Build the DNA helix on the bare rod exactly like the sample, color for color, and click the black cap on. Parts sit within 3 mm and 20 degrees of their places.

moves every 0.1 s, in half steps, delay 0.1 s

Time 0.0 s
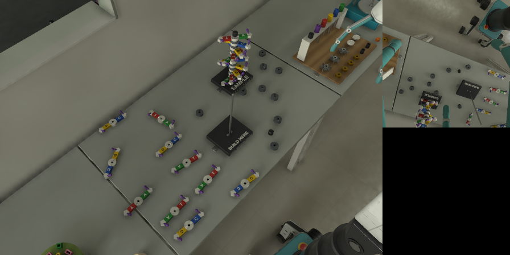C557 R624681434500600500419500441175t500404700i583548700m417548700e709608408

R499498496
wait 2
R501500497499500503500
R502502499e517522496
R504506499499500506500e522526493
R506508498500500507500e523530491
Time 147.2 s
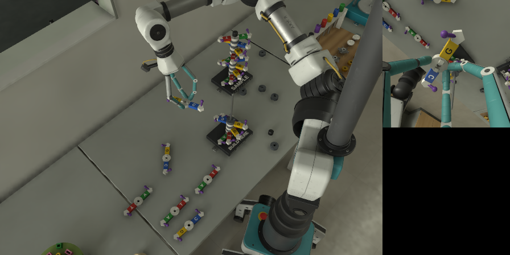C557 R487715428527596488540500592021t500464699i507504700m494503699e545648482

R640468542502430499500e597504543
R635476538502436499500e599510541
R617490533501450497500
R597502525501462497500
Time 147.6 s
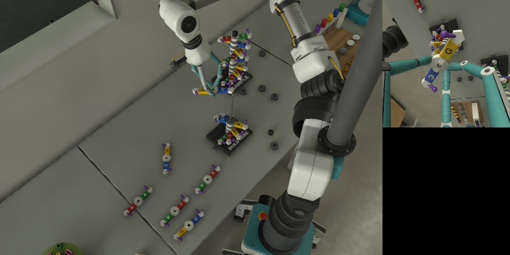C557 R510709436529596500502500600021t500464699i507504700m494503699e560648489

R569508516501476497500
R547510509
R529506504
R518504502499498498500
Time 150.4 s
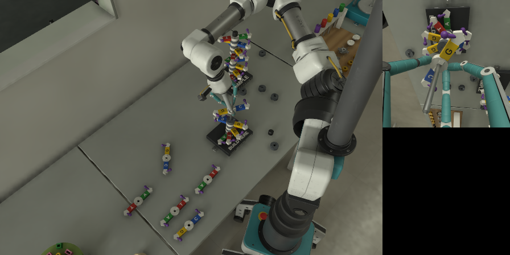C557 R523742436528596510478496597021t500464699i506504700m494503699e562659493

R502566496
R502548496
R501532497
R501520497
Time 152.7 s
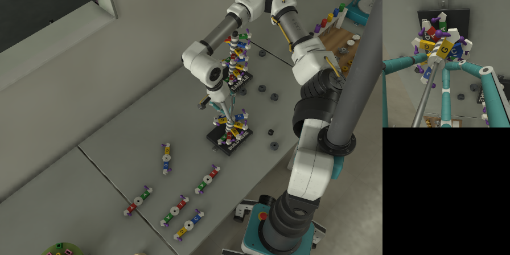C557 R522752437528596510478496597025t500454700i506501699m496502700e560665494

R474434533498548501500t500499500e544484508
R478444549498560501500
R484458562498566501500m501500500
R489472568498570501500
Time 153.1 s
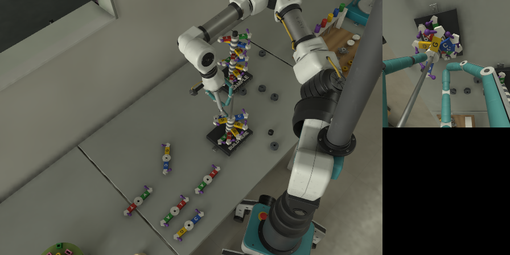C557 R518743441528596503500497600028t500454700i506503700m494503700e565662495

R490482567498570501500
R489490566498570501500
R490496563500570500500
R491498562500570500500
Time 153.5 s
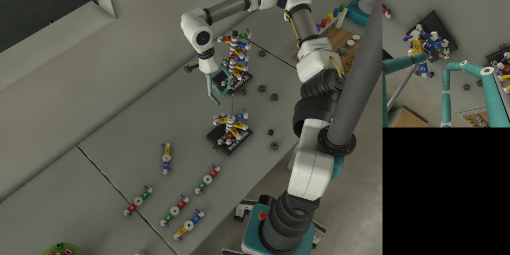C557 R516739451527596490538499592028t500454700i506503700m494503700e576665498

R493500563500568500500e553520507
R495498564498562501500e555520506
R494494562498552501500e547516504
R492492556500542500500e534514503
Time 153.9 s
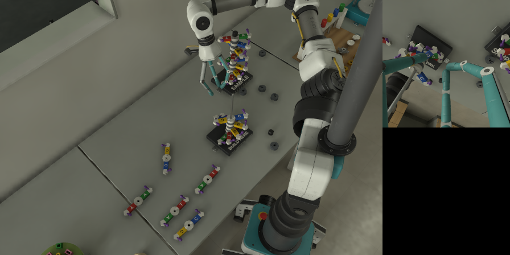C557 R514739461521596480570500572028t500454700i506503700m494503700e585669499

R490488546500528500500e518508502
R491488533e507500500
R493490522
R496494512
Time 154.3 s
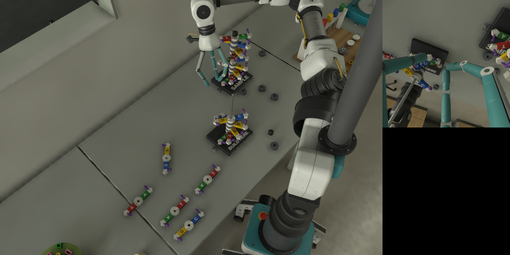C557 R512738469517596476582500557028t500454700i506503700m494503700e588670500

hold
hold
R502496499
hold
hold
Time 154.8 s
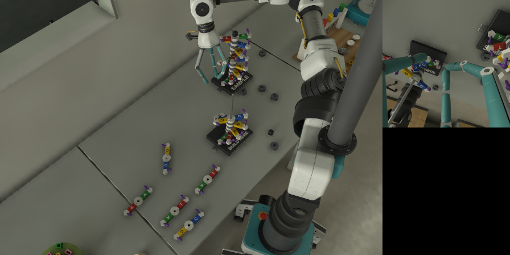C557 R512738471517596476582500557028t500454700i506503700m494503700e588670500

B499501496
B495505485
B490511470
B485516455
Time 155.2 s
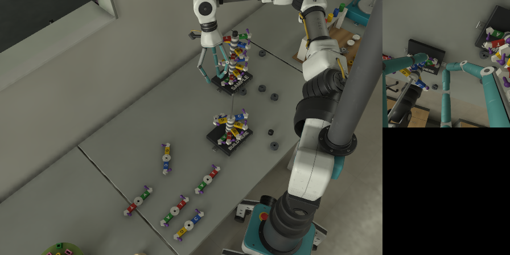C557 R516738472516596475584500554028t500454700i506503700m494503700e591669498

B481520443
R500496493 B479523436
B478525432
B478524432
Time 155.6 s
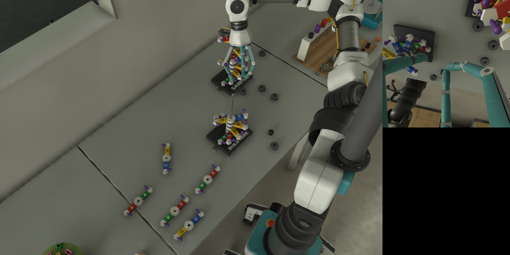C557 R542738469511596473592500539028t500454700i506503700m494503700e618669484

B479522437
B482518446
B486514458
B491509473
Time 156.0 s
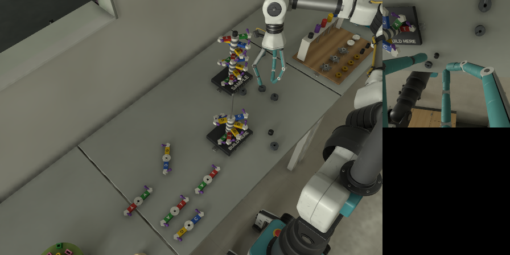C557 R568737462506596472598500521028t500454700i506503700m494503700e647669462

hold
hold
hold
hold
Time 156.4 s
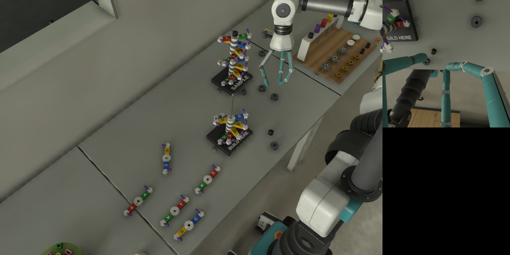C557 R572738461505596471598500518028t500454700i506503700m494503700e654670455

hold
hold
hold
hold
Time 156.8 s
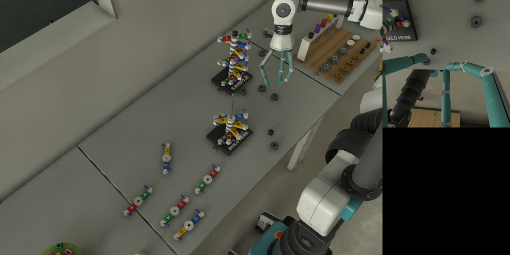C557 R572738461505596471598500518028t500454700i506503700m494503700e654670456

hold
hold
R500502514500508500500
R501508533500518500500
R504514555500534500500
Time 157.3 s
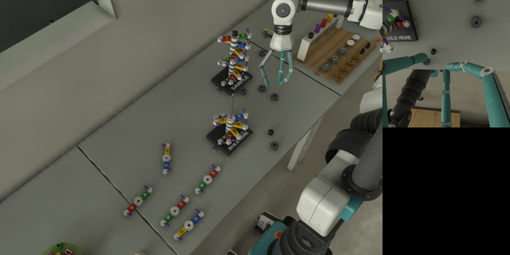C557 R572738462505596471598500518028t500454700i506503700m494503700e653670456

R505516571500548500500
R505516579500560500500
R507514580500566500500
R504512577502570499500
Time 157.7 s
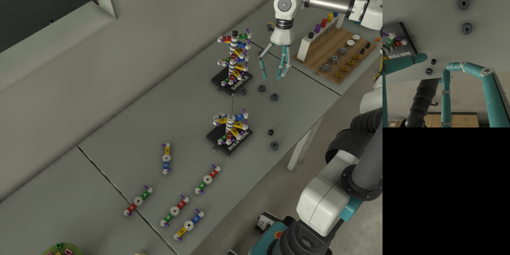C557 R572741472498595470600500495028t500454700i506503700m494503700e654671456

R505508574503572501500
R504508570503572501500e514506493
R505506567501572502500
R504506565500572500500
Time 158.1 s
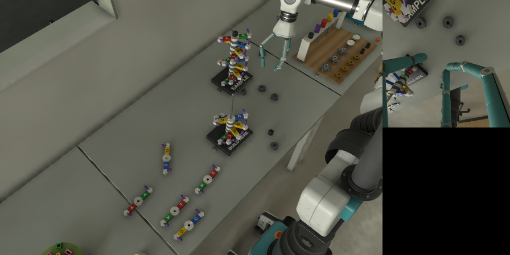C557 R572743485487595473590500457028t500454700i506503700m494503700e656673455

R503506564500572500500
R503508564502572499500
R501508565502572499500
R500510563503572501500
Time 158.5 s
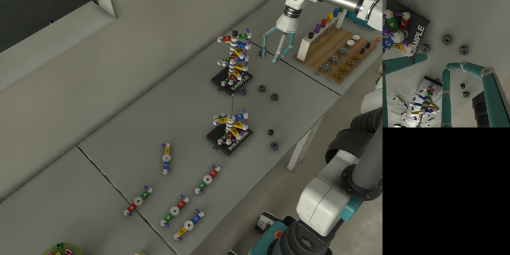C557 R572744496478595480566499425028t500454700i506503700m494503700e658674454

R498512564501572502500
R498514564501572502500
R498516564500572500500e491498501
R496518566500572500500e489494505
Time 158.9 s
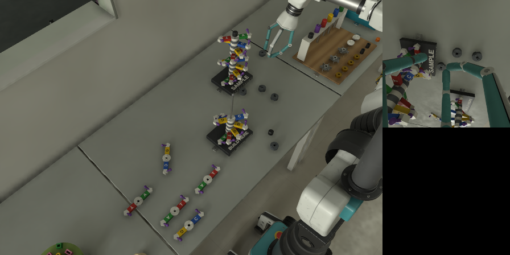C557 R571747508472595490531500405028t500454700i506503700m494503700e658675454

R496522566502572499500
R495526567502572499500
R493530568502572499500
R491534569501572502500e467514515
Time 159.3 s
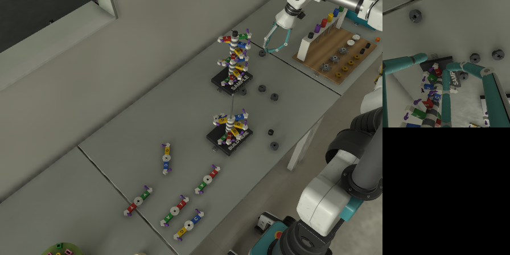C557 R571751520471596502492499400028t500454700i506503700m494503700e656674455

R491540569501572502500
R494548569503572501500
R493554571503572501500
R492562566503570501500
